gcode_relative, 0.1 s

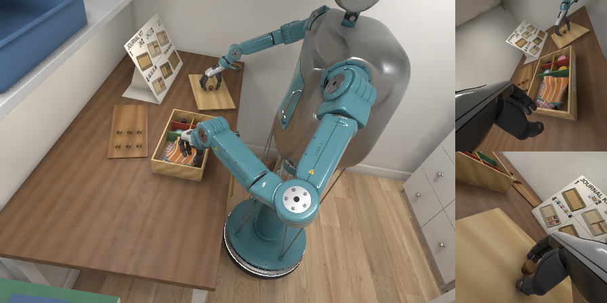R 449 -419 28, 0 0 -100, 93 37 0, 46, tips 15 16 124, 21 77 125, 4 77 125. L 419 226 169, 0 0 -100, -72 69 0, 26, tips 15 -26 124, 21 -67 126, 4 -67 125. Base. Camera 314 874 853, -1 -72 -70, -98 -12 14

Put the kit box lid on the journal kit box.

T1 G91 G1 X0.0 Y0.0 Z0.0 A0.0 B0.0 C0.0 S39.8
T1 M100 (thumb) 0.3 5.1 0.0
T1 M100 (index) 0.0 -5.3 0.0
T1 M100 (middle) 0.0 -4.7 -0.2
